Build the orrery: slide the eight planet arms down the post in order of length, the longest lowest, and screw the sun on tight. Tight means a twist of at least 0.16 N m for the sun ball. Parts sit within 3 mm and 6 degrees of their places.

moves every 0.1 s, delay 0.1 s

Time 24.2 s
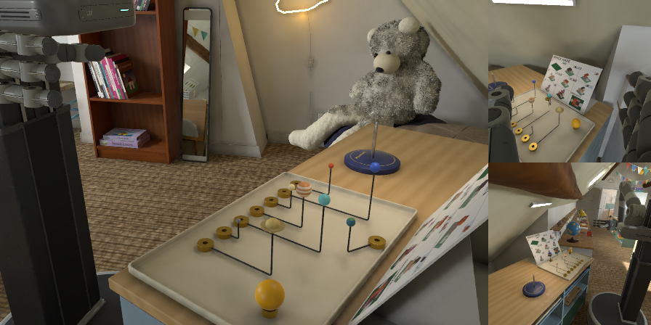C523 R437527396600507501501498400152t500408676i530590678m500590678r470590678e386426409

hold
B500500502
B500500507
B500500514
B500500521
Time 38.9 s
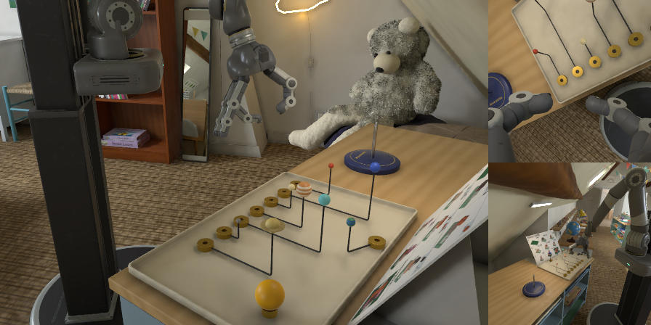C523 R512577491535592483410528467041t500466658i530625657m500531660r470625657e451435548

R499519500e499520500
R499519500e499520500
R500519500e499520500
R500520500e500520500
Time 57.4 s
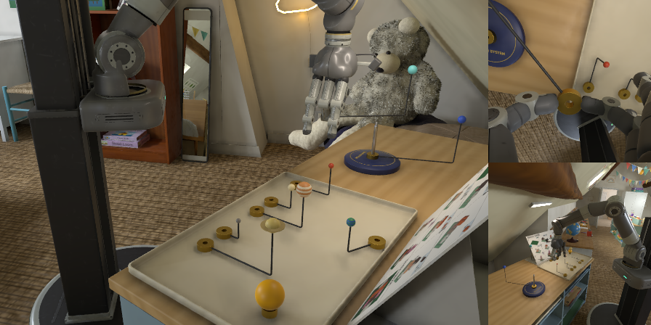C523 R554579505502600500454500411027t500474657i530595676m500524659r470594676e476471554

R540505536500485499500
R540506535501485498500
R539506535501486498500
R538508534500486498500
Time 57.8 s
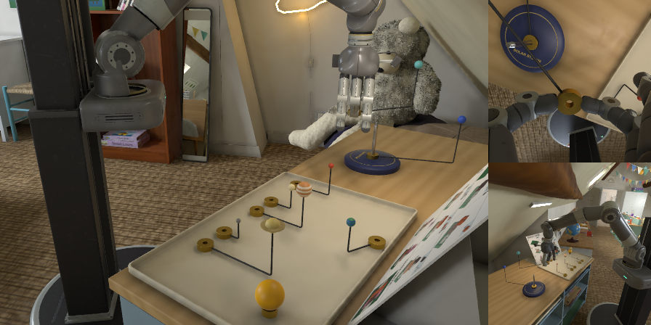C523 R572582521503600500475501403027t500474657i530595676m500524659r470594676e484479557

R537510533500486498500
R531511527500488499500
R521512518500492499500
R512509509
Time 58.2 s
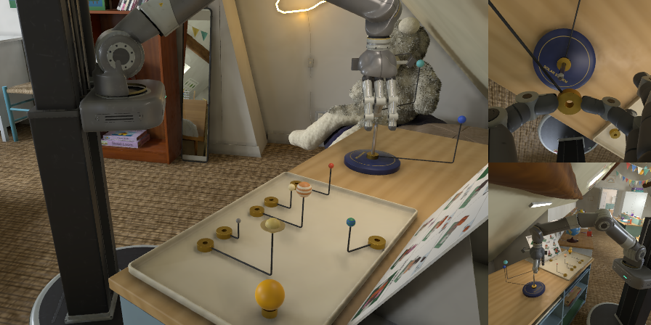C523 R587586536503600500496500400027t500474657i530595676m500524659r470594676e492491558

R504503503500499499500
hold
R500499500501500499500
hold
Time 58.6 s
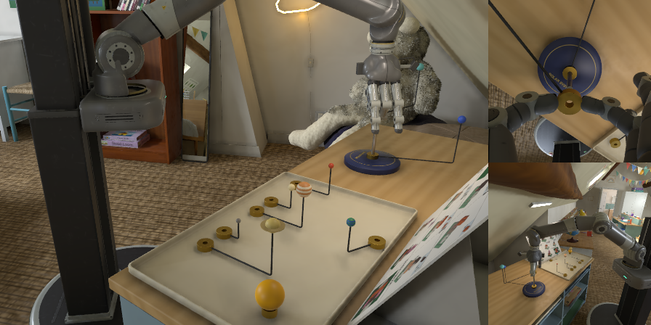C523 R590589538504600500500500400027t500474657i530595676m500524659r470594676e494494559

hold
hold
R500504499
R501508498
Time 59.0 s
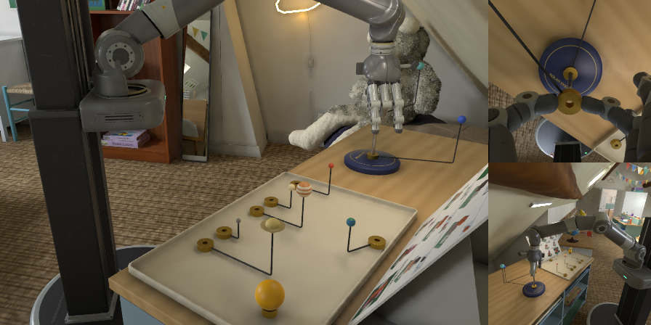C523 R591589538505600501500501400027t500474657i530595676m500524659r470594676e494494558

R501510498
R501509499
R500509500
R500511500
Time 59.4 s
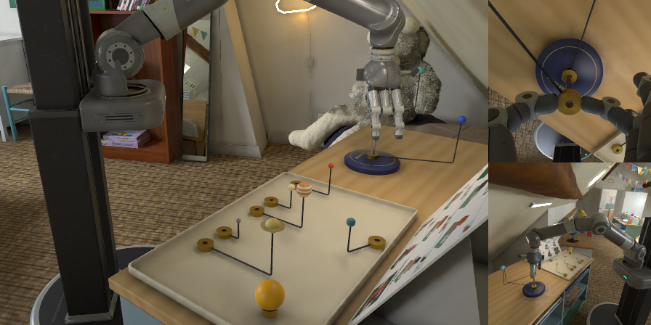C523 R591593538505600501500501400027t500474657i530595676m500524659r470594676e495495558

R500517500
R499523500
R499530499m500481492
R499532498
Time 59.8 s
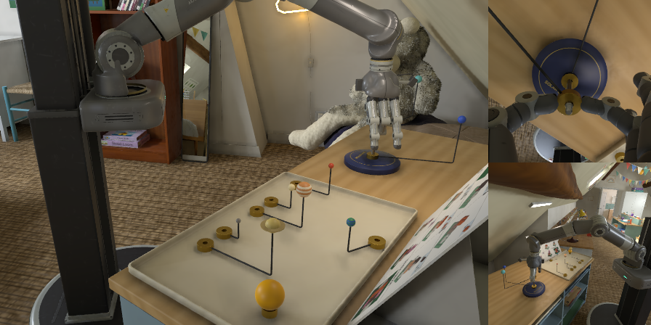C523 R591603538504600501500501400027t500474657i530595676m500523659r470594676e498500559

R499530498
R499527498
R499521498
R499514498
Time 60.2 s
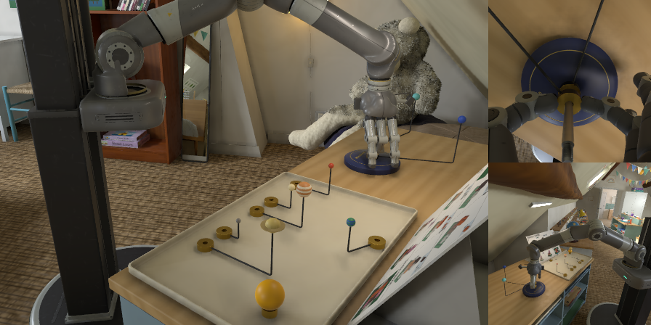C523 R591614538504600501500501400027t500473657i530595676m500523659r470594676e500504559

R499507498
hold
hold
Rt500510496m500485494
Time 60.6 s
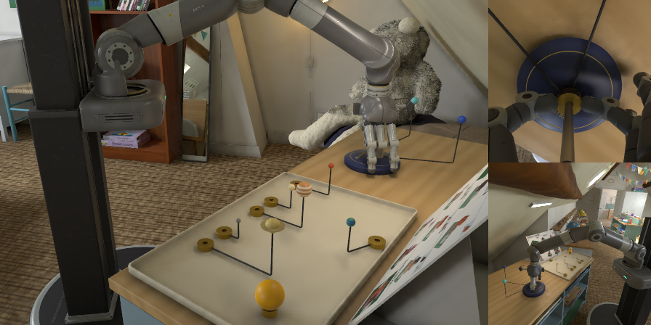C523 R591616538505600501500501400027t500473657i530595676m500523659r470594676e501506559

R499500498t500503498m500495498
Rt500499500m500501500
R499497498t500498500m500502500
R499487499t500497500m500503500
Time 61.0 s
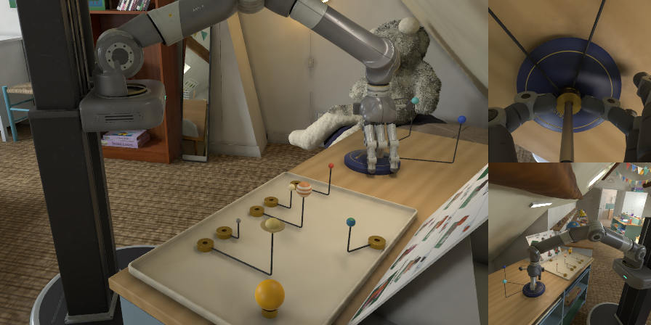C523 R591616538505600501500501400030t500472657i530595676m500525660r470594676e501506559

R499475500t500496500m500504500
R498461499t500496500i500514492m500506500r500515492
R494453495499500499500i500519489r500520489
R485454488498500497500i500520488r500520488e478466505
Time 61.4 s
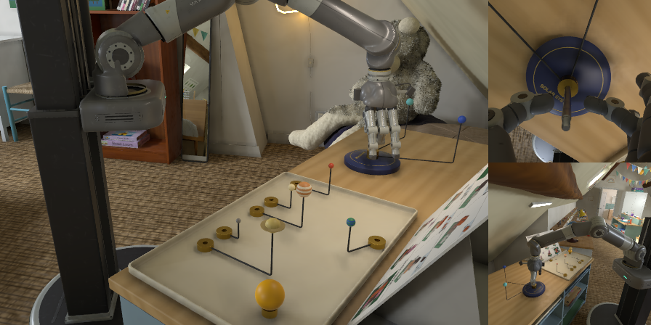C523 R590603537505600501499501400039t500468657i530602673m500530660r470602673e498500559

R475461481498500496500i500516488r500515489
R467475473497500495500i500511491r500511491
R461488468496500494500i500507494r500508494
R458497468496499494500i500504497
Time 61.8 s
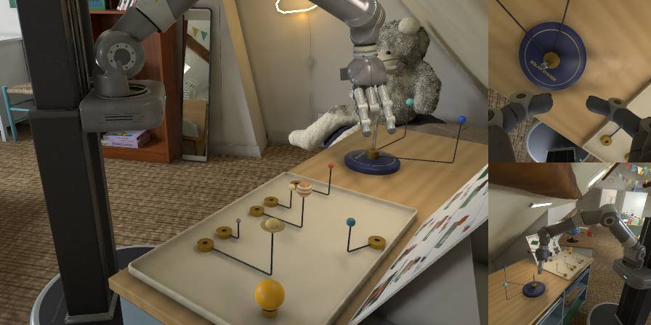C523 R578589527513599497499497400042t500466657i530622659m500531660r470621659e486483560

R458501467496500494500
R458504466496500494500
R458505467496500494500
R458504467496500494500
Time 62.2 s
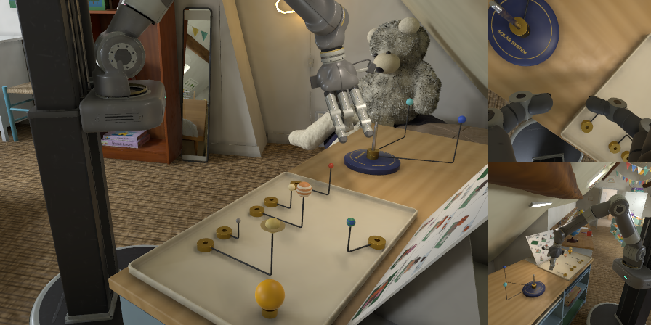C523 R560590512524597491500491400042t500466657i530625657m500532660r470624657e472469555

R459503467496500494500
R458504466496500495500
R458504467496500497500
R459504467497501498500
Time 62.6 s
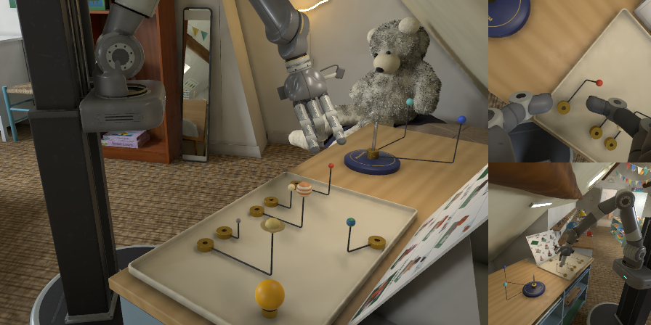C523 R539591495533593485499485401042t500466657i530624657m500532660r470624657e457458544

R459504466497501498500
R459504466496500499500
R460504467496500501500
R460504467497501502500
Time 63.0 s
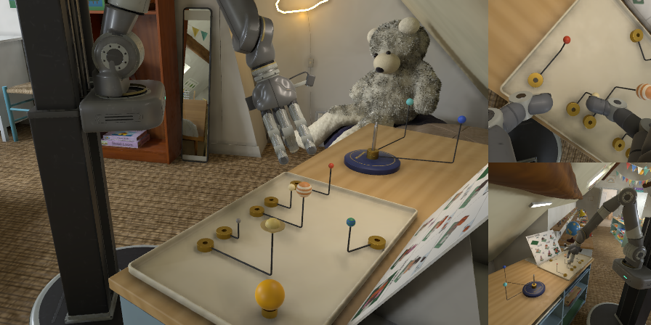C523 R523593482535592481498480402042t500466657i530624657m500532660r470624657e450454536

R460504466497501502500
R459504466496501502500
R459505466496501503500
R460505466497501505500
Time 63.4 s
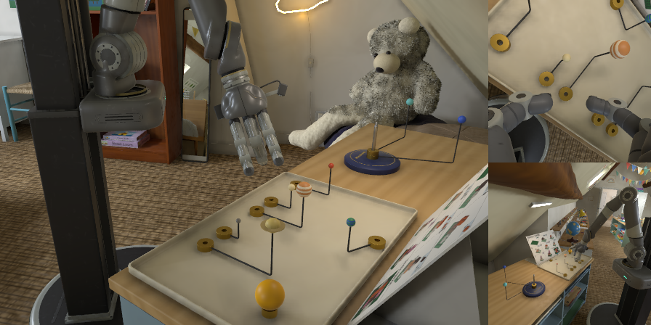C523 R503595465531592475498474403042t500466657i530624657m500532660r470624657e441452526

R460505466497501505500
R460504467496501504500
R460504467496501504500
R461505468497501505500
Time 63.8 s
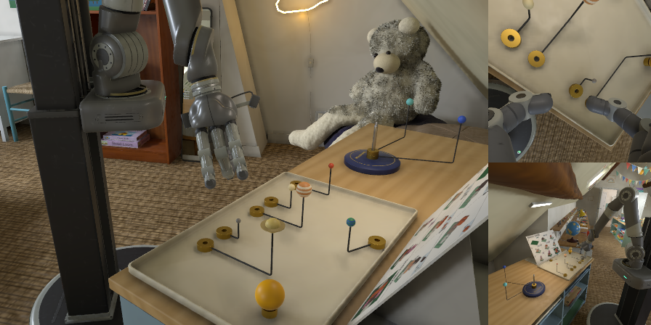C523 R485596450525592470499469405042t500466657i530624657m500532660r470624657e438452520

R464505469497501505500
R472503476497501503500
R481502485498501502500
R491501493
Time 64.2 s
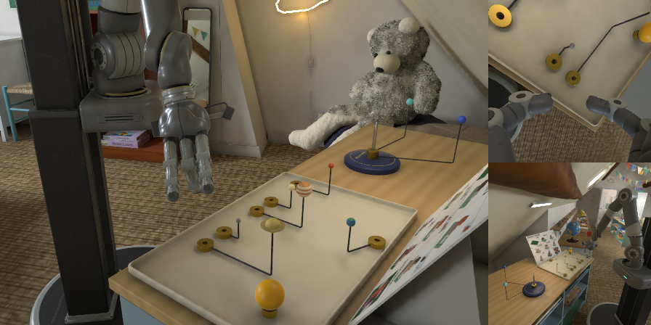C523 R473598439521592467499466406042t500466657i530624657m500532660r470624657e436453515

hold
hold
R500500500
R500502499500500501500
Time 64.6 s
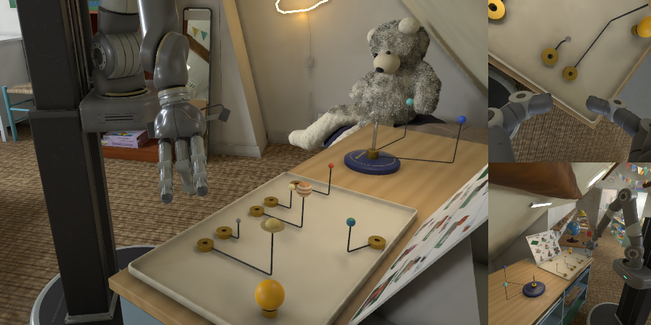C523 R471598438520592466499466406042t500466657i530624657m500532660r470624657e436453514

R503509494504500503500
R507517490509500505500
R508524486513500507500
R508527484514500509500
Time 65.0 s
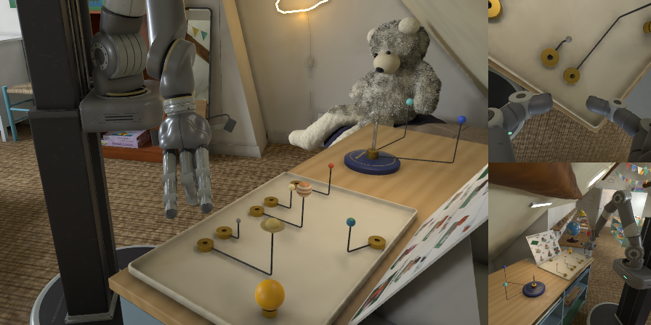C523 R473603435515596475501475403042t500466657i530624657m500532660r470624657e444457511

R508529484514500509500
R508530485513500508500
R505528489509500505500
R503525495505500503500
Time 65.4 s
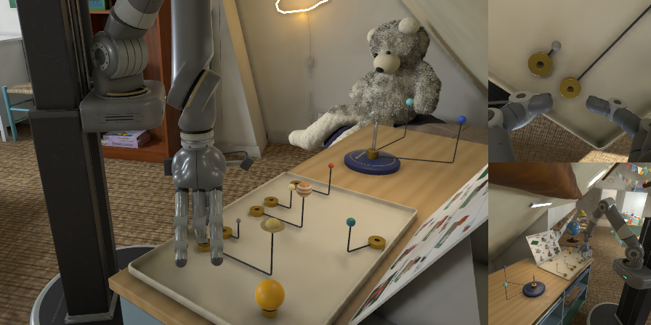C523 R476616429501600496503496400042t500466657i530624657m500532660r470624657e463471498

R501518499
R501512500
R500506500
Rt500500501
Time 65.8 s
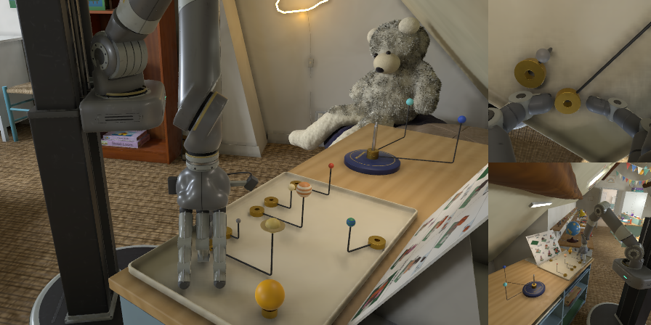C523 R477624428500600499503499400042t500466657i530624657m500531660r470624657e468479492

hold
Rm500500501
Rt500504501m500496501
Rt500512501m500489501
Rm500488500
Rt500501500m500498499
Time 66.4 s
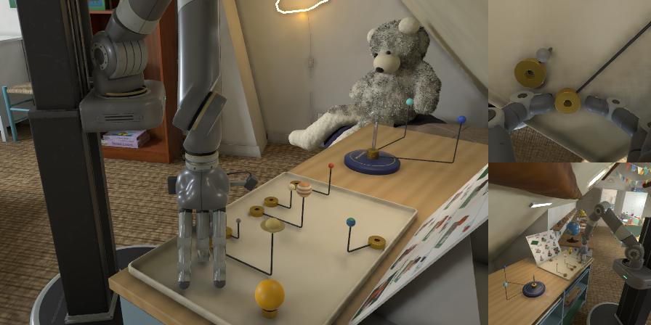C523 R477623428500600498503498400035t500470657i530624657m500528660r470624657e468478492

Rt500502497i500496504m500492495r500497503
Rt500507495i500493506m500484491r500493506
R500501500t500509496i500493506m500482491r500492506
R500496500t500512496i500492506m500481491r500492506
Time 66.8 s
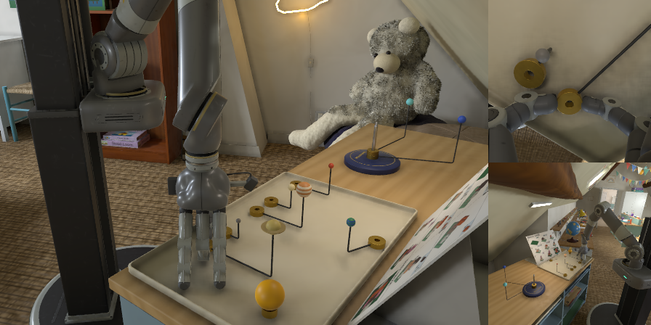C523 R477624428500600499503499400028t500473656i530621660m500524659r470621660e468479492

R500490501i500492506m500481492r500492506
R501481502i500492506r500492506
R503474503t500512495i500492505r500492505
R507468507500499500500i500492505r500492505
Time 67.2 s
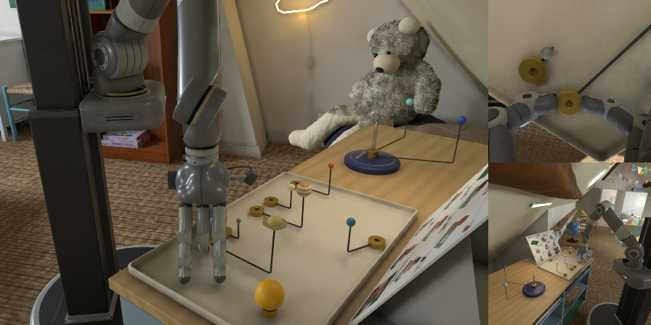C523 R477619428500600498503498400027t500474657i530612667m500524659r470612667e467476494

R511466511500498500500i500494504m500480490r500492505
R513470512i500493504r500492504
R512478511501499500500i500496502
R507488507
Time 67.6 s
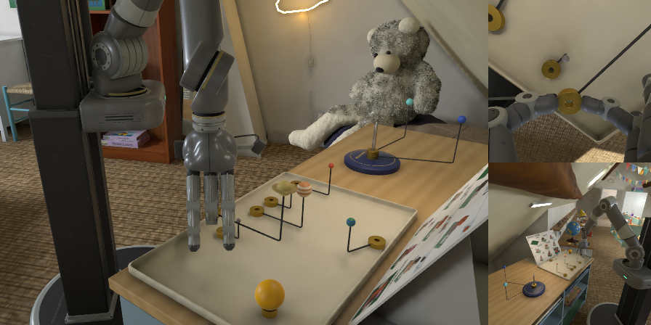C523 R481605433501600498505498400027t500474657i530604673m500524659r470602673e463468504

Ri500498501r500495502
Ri500497501
hold
R502498502500499500500i500497501
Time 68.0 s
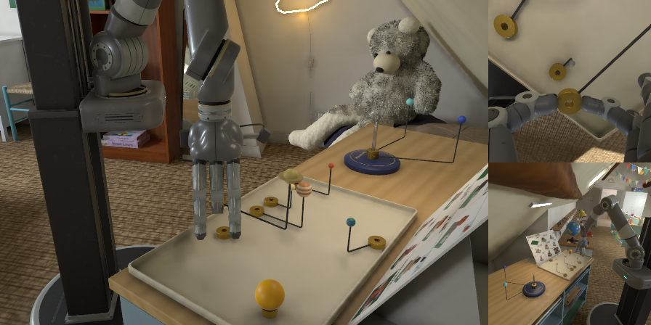C523 R483602434500600498505498400027t500474657i530600674m500524659r470596676e462467506

R511492510500498500500i500496501
R522486521500497500500
R530482529500496500500
R534481533501496500500
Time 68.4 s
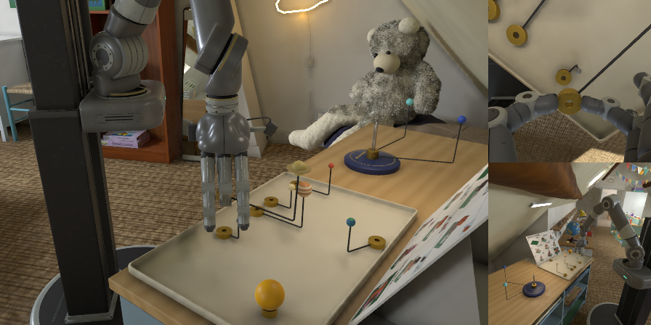C523 R488599439501600498508498400027t500474657i530594676m500524659r470595676e462465510

R535482534501496500500
R536482534501496500500
R537483534501496500500
R536484534501495500500
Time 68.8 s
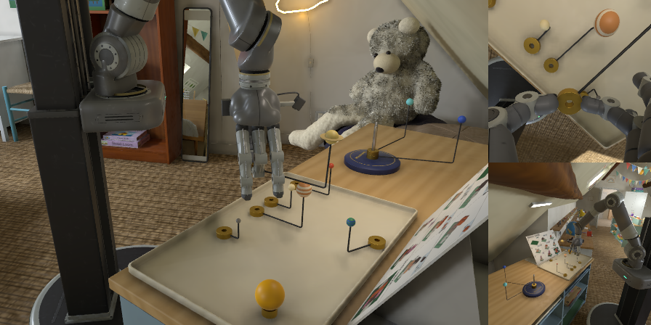C523 R504591454501600499514499401027t500474657i530594676m500524659r470595676e461462521

R537485535500495500500
R537486535500495499500
R537488535501495499500
R537490535501496500500
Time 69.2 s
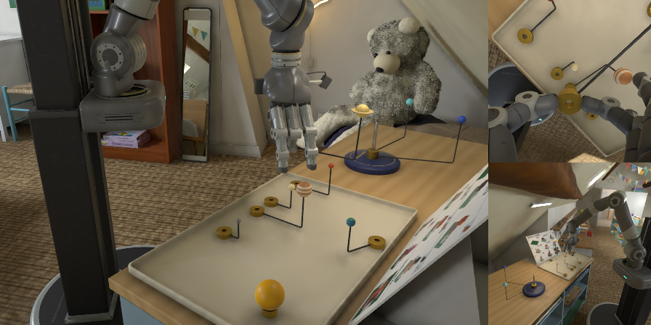C523 R520584470501600499522499402027t500474657i530594676m500524659r470595676e461460529

R537492536501496500500
R538493537501495499500
R538495536501495499500
R538497536500495499500
